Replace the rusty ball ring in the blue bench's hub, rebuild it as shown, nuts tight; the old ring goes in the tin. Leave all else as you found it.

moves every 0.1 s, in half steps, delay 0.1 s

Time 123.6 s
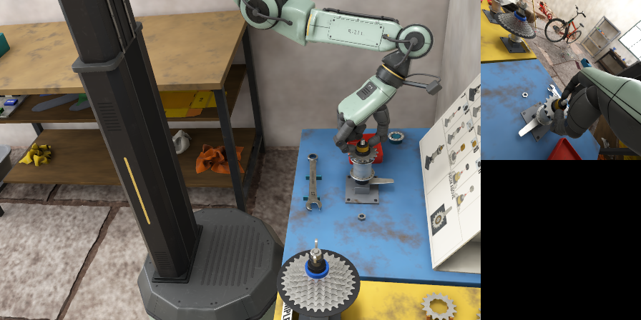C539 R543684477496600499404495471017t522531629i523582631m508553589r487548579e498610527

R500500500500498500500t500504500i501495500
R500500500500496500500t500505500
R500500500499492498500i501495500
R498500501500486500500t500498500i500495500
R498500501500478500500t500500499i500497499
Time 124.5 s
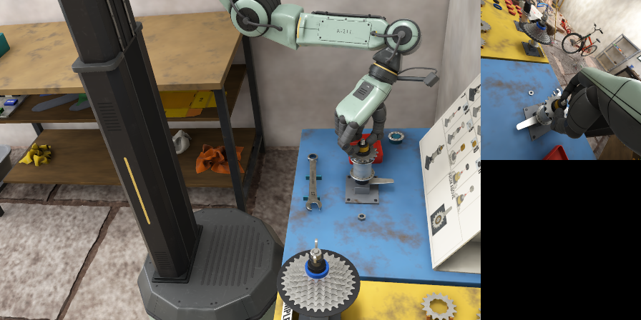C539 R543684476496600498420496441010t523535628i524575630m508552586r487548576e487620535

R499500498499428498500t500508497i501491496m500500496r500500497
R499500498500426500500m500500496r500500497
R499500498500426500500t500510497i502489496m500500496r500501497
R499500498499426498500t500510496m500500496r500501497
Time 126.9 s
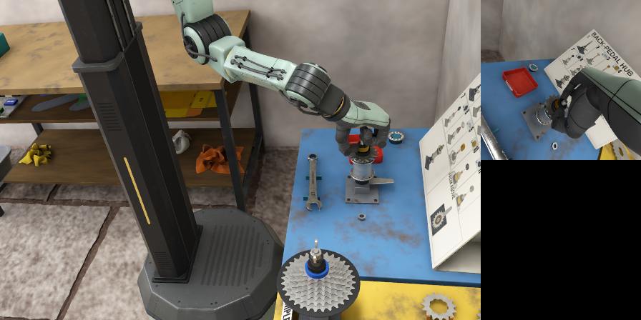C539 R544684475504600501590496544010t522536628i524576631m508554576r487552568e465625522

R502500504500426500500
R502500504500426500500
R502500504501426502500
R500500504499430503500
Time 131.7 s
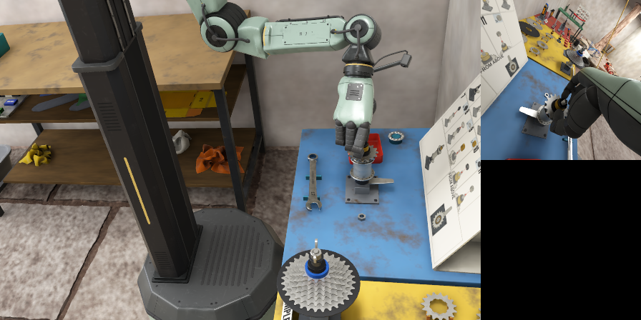C539 R542684476499600495451495413017t522531629i523582631m508553590r487548579e477625540

R502500504503576501500
R501500502503570501500
R501498502503560501500
R500498500503548501500
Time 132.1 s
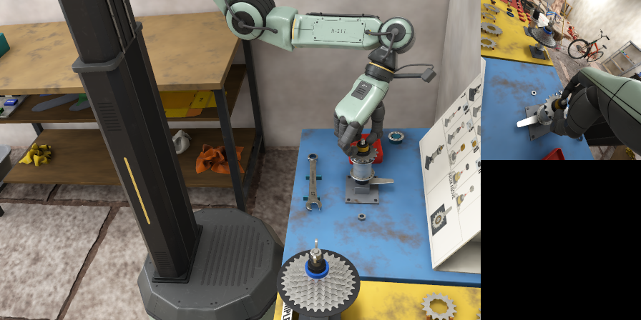C539 R543684476497600496415496447017t522531629i523582631m508553590r487548579e490617533

R500498500503532501500
R501500502503518501500
hold
R500500500
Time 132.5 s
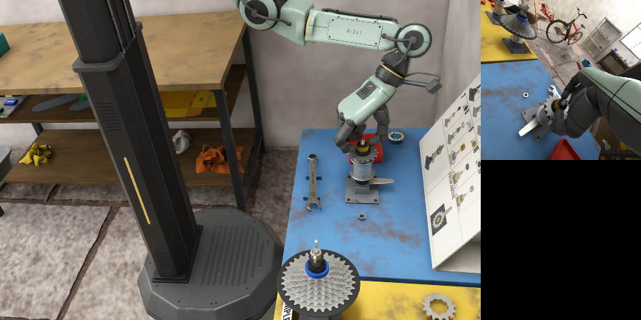C539 R543684477496600498404495471017t522531629i523582631m508553590r487548579e498610528

hold
hold
Rt500503500i500497500
R500500500500498500500t500505500i501495500
R500500500500496500500i501495500
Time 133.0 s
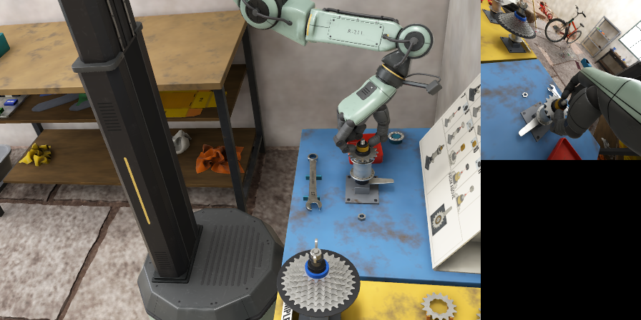C539 R543684477496600499404496471017t522531629i523581631m508553590r487548579e498610527

R500500500500492500500t500499500i501495500
R498500501500486500500t500499499i500498499
R498500501500478500500t500504498i500495497m500500497r500501498
R499500498500466500500t500509496i501491495m500499496r500500496
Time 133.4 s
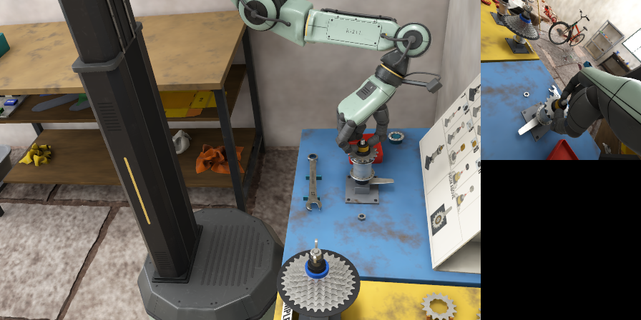C539 R543684477496600499406496465013t523533629i524577631m508553590r487548579e496612529

R500500500499454498500t501511496i502491496
R500498500499442498500t501511496i502490496m500500496r500500497
R499498498500432500500m500500496r500500497
R499500498500426500500i502489496m500500496r500500497
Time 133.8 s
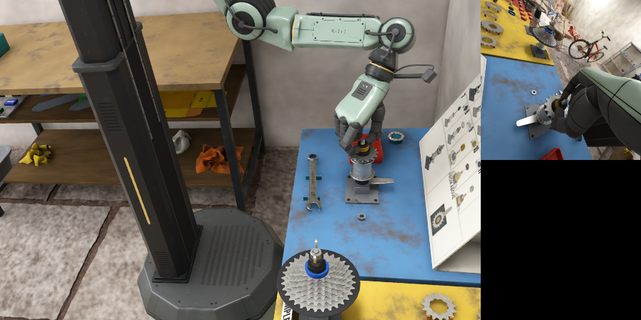C539 R542684476497600498428496431010t523535628i524576630m508552585r487548575e483622537

R499500498499426498500m500500496r500501497
R499500498499426498500m500500496r500501497
R501500497500426500500
R501500497500426500500m500500497r500501497
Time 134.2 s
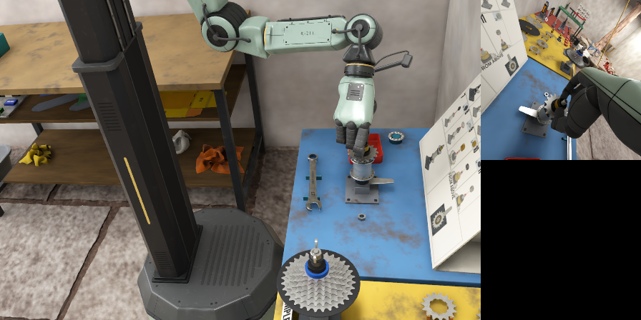C539 R542684476499600497470496405009t523535628i524576631m508552580r487549571e469629543

R501500497499428498500
R501500497499432498500m500501498r500501498
R502500499499436498500
R502500499499440498500m500502499r500501499
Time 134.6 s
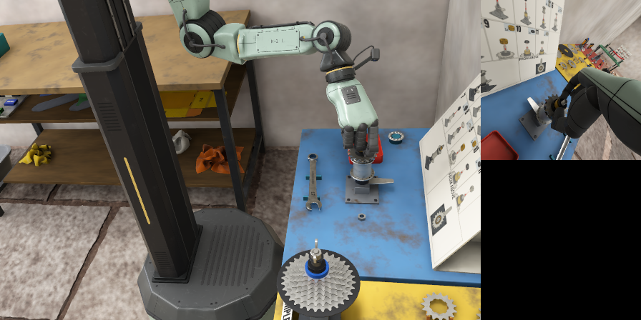C539 R542683475501600496530496405010t523535628i524576631m508553577r487550568e453633547

R502500499500444500500
R502500499500446500500
R502500499500448500500
R503500501500448500500
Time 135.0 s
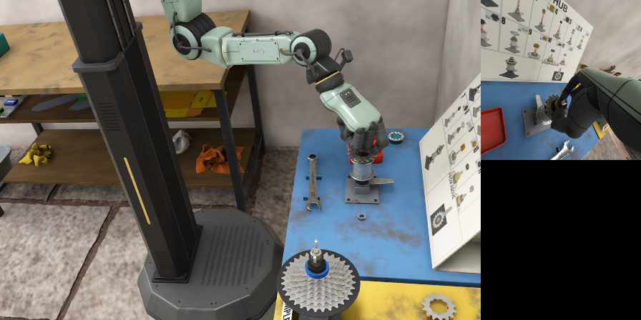C539 R543683475502600497564496423010t523535628i524576631m508554576r487551568e450633548

R503500501500448500500
R503500501500446500500
R503500501500444500500
R503500501502444499500
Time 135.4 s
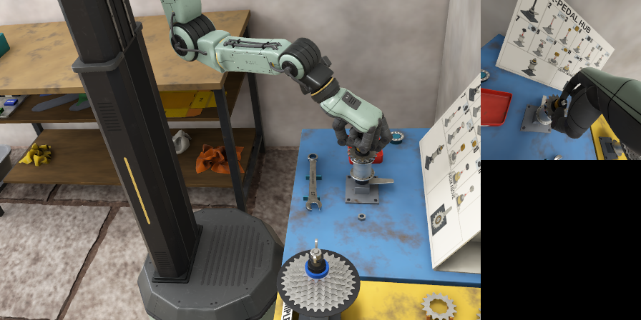C539 R543683475504600498591496459010t523535628i524576631m508554576r487551568e451633543

R503500501502440499500
R503500501501436502500
R504500503501432502500
R502500504500428500500
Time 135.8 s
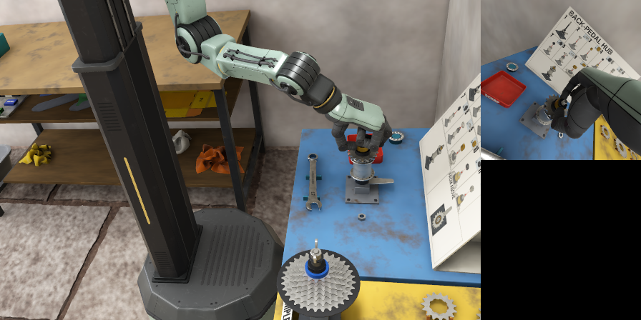C539 R544683475504600500600496498010t523535628i524576631m508554576r487551568e455631536

R502500504500426500500
R502500504501426502500
R502500504501426502500
R502500504500426500500
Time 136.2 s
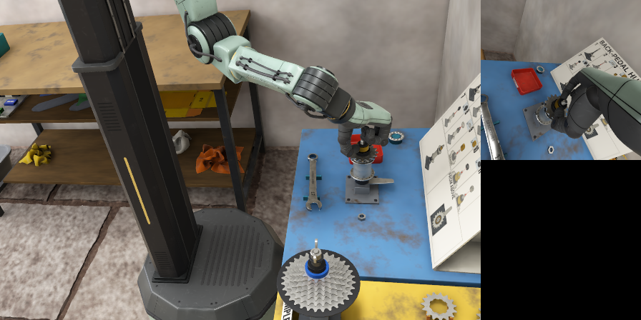C539 R544683475503600502582496557010t523535628i524576631m508554576r487551568e469622518

R500500504500426500500
R500500504498428501500
R500500504499430503500
R500500504501434502500
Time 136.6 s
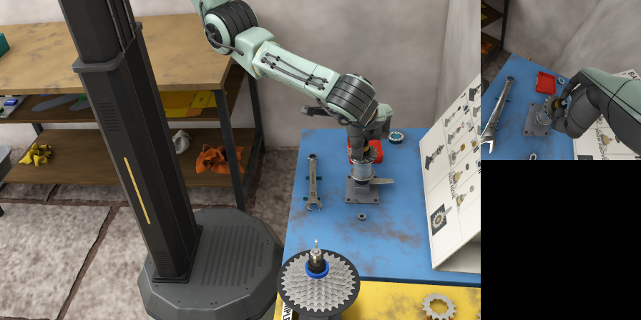C539 R544683476502600503538496592010t523535628i524576631m508554576r487551568e483609506

R499500503500440500500
R499500503498448501500
R499500503498460501500
R499500503498474501500
